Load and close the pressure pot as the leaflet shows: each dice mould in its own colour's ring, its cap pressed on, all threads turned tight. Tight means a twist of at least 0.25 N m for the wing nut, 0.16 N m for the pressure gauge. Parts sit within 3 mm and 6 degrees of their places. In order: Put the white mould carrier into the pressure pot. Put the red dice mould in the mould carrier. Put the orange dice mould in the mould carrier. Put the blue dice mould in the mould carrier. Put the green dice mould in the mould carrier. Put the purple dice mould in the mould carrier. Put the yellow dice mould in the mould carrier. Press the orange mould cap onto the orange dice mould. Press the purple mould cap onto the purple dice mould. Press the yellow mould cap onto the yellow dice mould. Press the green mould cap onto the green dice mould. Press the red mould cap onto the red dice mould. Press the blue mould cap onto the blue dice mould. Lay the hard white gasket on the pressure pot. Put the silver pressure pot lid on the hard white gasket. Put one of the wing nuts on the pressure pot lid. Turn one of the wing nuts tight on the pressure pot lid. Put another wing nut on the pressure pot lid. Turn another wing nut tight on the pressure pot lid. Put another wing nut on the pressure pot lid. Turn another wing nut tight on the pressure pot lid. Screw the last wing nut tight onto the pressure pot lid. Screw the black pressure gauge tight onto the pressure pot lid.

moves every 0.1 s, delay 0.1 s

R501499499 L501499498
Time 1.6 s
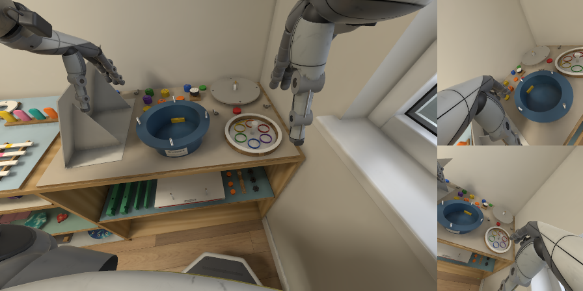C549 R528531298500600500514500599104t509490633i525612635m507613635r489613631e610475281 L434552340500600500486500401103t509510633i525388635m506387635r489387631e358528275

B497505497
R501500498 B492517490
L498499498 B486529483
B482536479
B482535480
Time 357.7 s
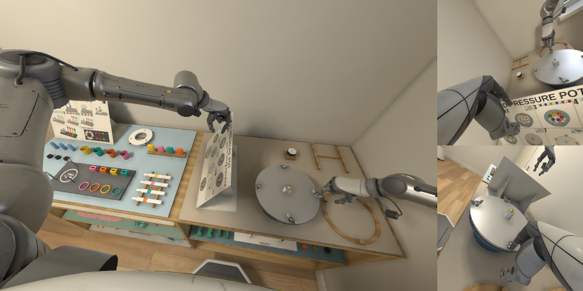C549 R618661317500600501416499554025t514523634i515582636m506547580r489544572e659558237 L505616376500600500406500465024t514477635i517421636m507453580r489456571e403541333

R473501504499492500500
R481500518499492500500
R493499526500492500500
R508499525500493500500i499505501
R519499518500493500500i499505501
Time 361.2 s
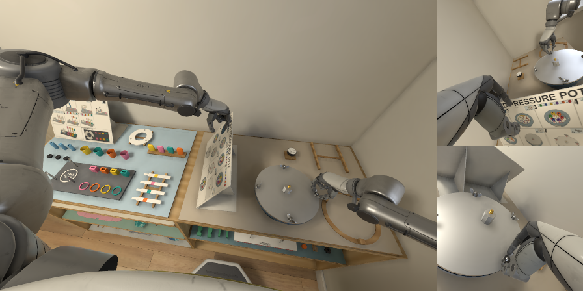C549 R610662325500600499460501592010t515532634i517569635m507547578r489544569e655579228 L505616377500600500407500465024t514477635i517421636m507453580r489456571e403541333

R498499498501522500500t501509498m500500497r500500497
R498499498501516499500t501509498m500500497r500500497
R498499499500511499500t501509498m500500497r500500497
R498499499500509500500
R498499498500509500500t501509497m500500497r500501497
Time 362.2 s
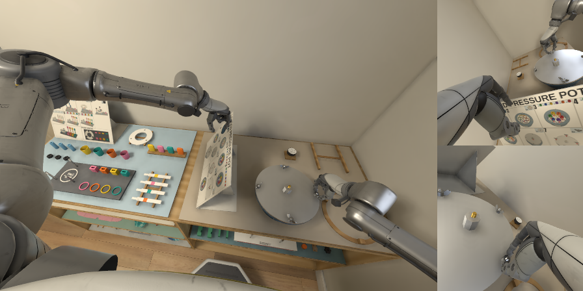C549 R611662325499600500493500600010t516532634i518568635m507547569r489545561e648596220 L505616377500600500407500465024t514477635i517421636m507453580r489456571e404541333

hold
hold
R499499499500511499500
R499499499500521499500
R498499498500524500500
R498499498500523500500
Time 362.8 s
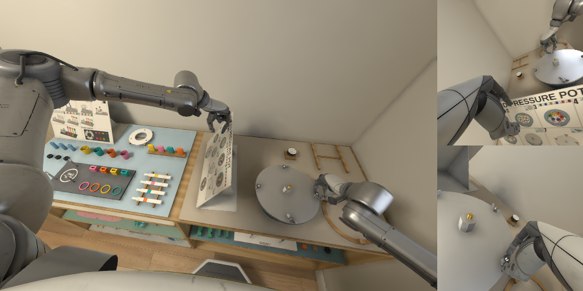C549 R611662325500600500507500600011t515531634i518568635m507548569r489546560e645601219 L505616377500600500407500465024t514477635i517421636m507453580r489456571e404541333

R499499499500497500500
hold
hold
hold
hold
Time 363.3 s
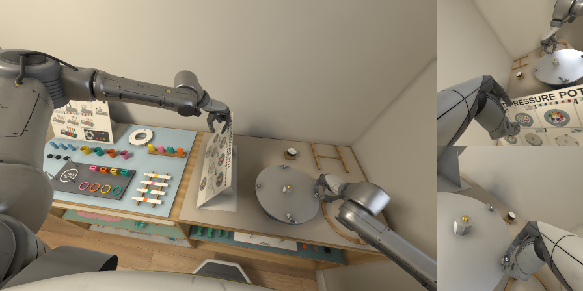C549 R611662325499600500512500599009t516533634i517568635m507548568r489546560e643603219 L505616377500600500407500465024t514477635i517421636m507453580r489456571e404541333

R499499499500491500500
R499498499500484500500t500507498
R499498499500493500500t500506499i500495499r500500501
R500498500501505500500t500504499i500497499m500500501
R499499499501511500500t500503500i500498500m500500502r500500502
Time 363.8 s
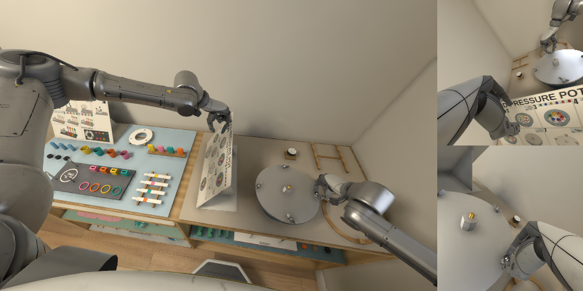C549 R611662325499600499501501600006t516535634i517566634m507548568r489546560e646599219 L505616377500600500407500465024t514477635i517421636m507453580r489456571e404541333

R499499499500511500500t500502499i500499500m500500503r500499503
R499499499500507500500t500501499i499500500m500500503r500499503
Rm500499504r500499503
Rt500501500i499500500m500499504r500499503
Rt500502500r500499503
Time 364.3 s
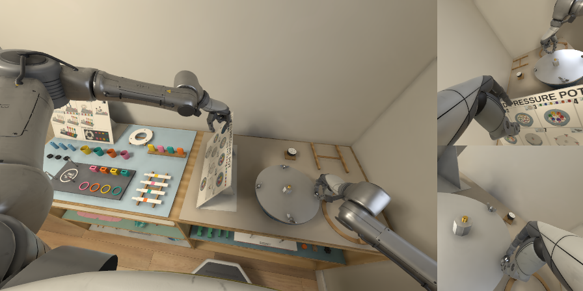C549 R611662325499600500513500599008t516533634i518566635m507547573r489545565e643604218 L505616377500600500407500465024t514477635i517421636m507453580r489456571e404541333

R499499498500499499500t500503500i499499500
R499499499500491499500t499497500i498506501m500500502r500500502
R499497499500484500500t497484500i498518501m500500502r500500503
R499485499500488501500t496476500i499525501m500500502r500500504
R500473503t497480500i500520500m500500502
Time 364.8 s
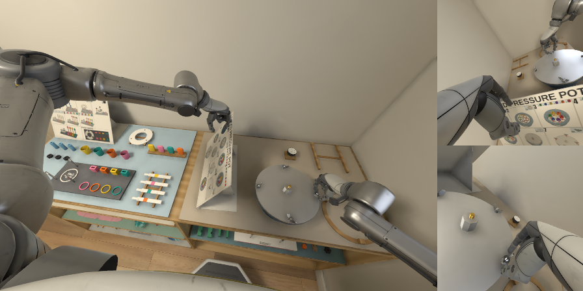C549 R611661325500600500497500600023t514523634i516579636m507547577r489544569e646599219 L506616377500600500407500465024t514477635i517421636m507453580r489456571e404541333

R500478520500499500500i500510499m500500503
R499490539
R499501550500499500500
R500508553e489511550
R500513552
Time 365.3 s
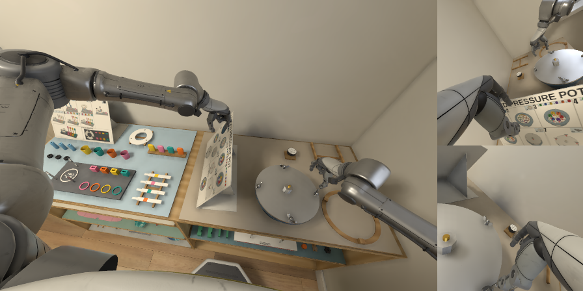C549 R611656343499600499494501600046t512508634i516594635m507547580r489544571e648596233 L506616377500600500407500464024t514477635i517421636m507453580r489456571e404541333

R501515551501499499500
R500516551
R500516550501499500500
R500516551501499500500
R501517552501499499500
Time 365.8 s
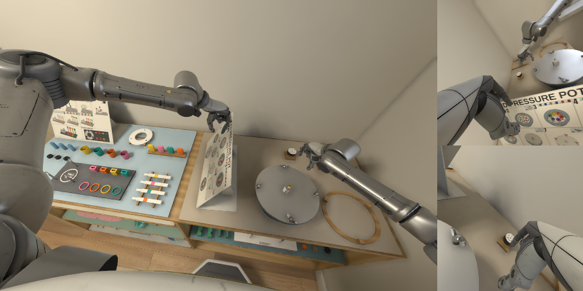C549 R612665372499600499492501600046t512508634i516594635m507547580r489544571e638602259 L505616377500600501407500465024t514477635i517421636m507453580r489456571e404541333

R500517551502499499500
R500515549502499499500
R500512538
R500508527
R500504513
